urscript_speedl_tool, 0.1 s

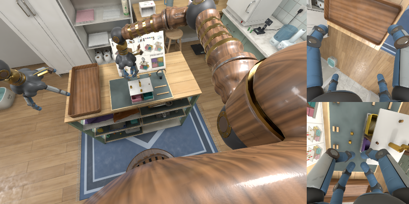R -171 706 615, 6 99 -9, -38 -6 -92, 29, tips 0 -24 178, 24 0 179, 0 24 178, -24 0 178. L -587 571 398, -19 91 36, 96 26 -15, 195, tips 0 110 179, 110 0 179, 0 -110 179, -110 0 179. Camera 1732, 0 88 48, 100 0 0

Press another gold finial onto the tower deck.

speedl(in_tool([-0.054, -0.102, 0.151, -0.15, -0.05, 0.53]), a=5) # right
rq_move(218) # right
set_thumb([0.000, 0.000, 0.000]) # right
set_index([0.000, 0.000, 0.000]) # right
set_middle([0.000, 0.000, 0.000]) # right
set_ring([0.000, 0.000, 0.000]) # right
speedl(in_tool([0.000, 0.000, 0.000, 0.00, 0.00, 0.00]), a=5) # left
rq_move(0) # left
set_thumb([0.000, 0.000, 0.000]) # left
set_index([0.000, 0.000, 0.000]) # left
set_middle([0.000, 0.000, 0.000]) # left
set_ring([0.000, 0.000, 0.000]) # left
